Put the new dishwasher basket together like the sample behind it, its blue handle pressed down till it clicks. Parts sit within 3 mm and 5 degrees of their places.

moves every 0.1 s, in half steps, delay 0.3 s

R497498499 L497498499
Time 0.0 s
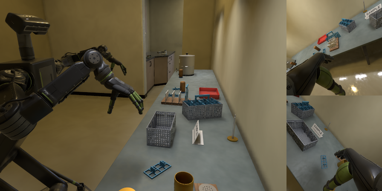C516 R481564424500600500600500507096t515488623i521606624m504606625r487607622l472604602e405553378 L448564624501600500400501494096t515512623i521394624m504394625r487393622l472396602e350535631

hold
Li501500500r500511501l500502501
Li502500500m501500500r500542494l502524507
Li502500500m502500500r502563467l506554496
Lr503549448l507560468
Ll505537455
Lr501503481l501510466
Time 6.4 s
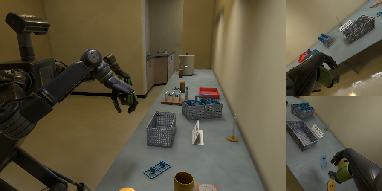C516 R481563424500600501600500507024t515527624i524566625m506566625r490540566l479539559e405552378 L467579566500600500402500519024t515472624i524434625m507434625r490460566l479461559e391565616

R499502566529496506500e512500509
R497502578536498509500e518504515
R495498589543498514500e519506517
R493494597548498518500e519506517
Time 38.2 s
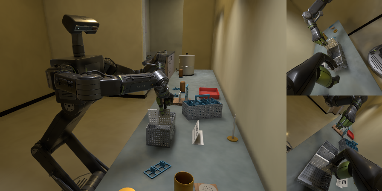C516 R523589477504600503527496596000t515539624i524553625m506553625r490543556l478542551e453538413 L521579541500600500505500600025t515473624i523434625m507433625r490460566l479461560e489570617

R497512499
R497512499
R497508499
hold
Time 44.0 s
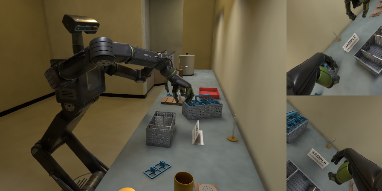C516 R547574476500600500600500492034t515523624i524572626m507571625r490540566l479539560e461509433 L542579542500600500414499550025t515473624i523434625m507433625r490460566l479461560e491568614

Rt500489497m499513498r499552513l493559516
Rr501521500l496540495
Rr501509498l501513495
Rm500501500l500506497
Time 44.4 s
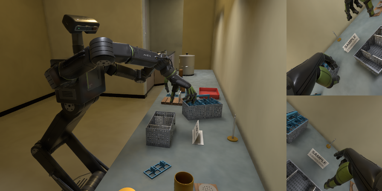C516 R547574476500600500600500492094t515492624i521603625m505601626r487580623l475563608e461509433 L542579542500600500414499550025t515473624i523434625m507433625r490460566l479461560e491568614

Rl500503498 B500502500
B501508502
B502515504
B502522505
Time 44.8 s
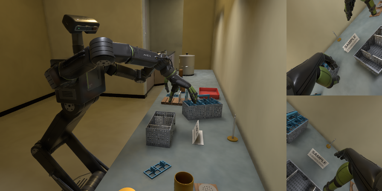C516 R547574476500600500600500492096t515488623i521603625m504606625r487606622l472602603e461509433 L542579542500600500414499550025t515473624i523434625m507433625r490460566l479461560e491568614

B502528507
B503534508
B504540510
B504546511
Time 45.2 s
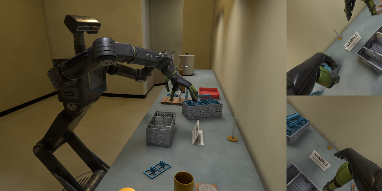C516 R549574482500600500600500493096t515488623i521603625m504606625r487607621l472602604e464509439 L544578548500600501413499549025t515473624i523434625m507433625r490460566l479461560e493568620

B505550512
B505554513
B505558514
B505560515
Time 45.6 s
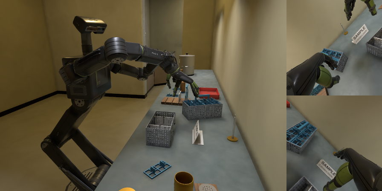C516 R556574503500600500600500496096t515488623i521604625m504606625r487607621l472602604e473509457 L550578569500600501412499547025t515473624i523434625m507433625r490460566l479461560e496568639

B506561515
L497498499 B506563515
B505563515
B505563515
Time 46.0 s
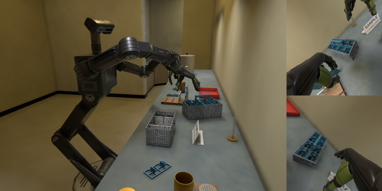C516 R566574534500600500600500500096t515488623i521604625m504606625r487607621l472602604e484509483 L556579599500600500410499543025t515473624i523434625m507433625r490460566l479461560e500568666

B505561515
B505560515
B505556514
B505553512
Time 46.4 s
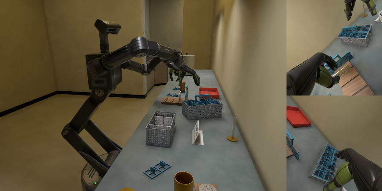C516 R575574567500600500600500505096t515488623i521604625m504606625r487607621l472602603e496509513 L562579632499600500408499539025t515473624i523434625m507433625r490460566l479461560e503568697

B505548511
B504543511
B504538510
B503533508
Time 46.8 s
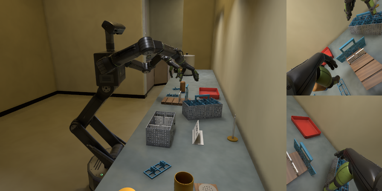C516 R582574599500600500600500509096t515488623i521604625m504606625r487607621l472602603e505509541 L566579663499600500406500535025t515473624i523434625m507433625r490460566l479461560e504568724

B502527506
B502519504
B502512503
B501506502
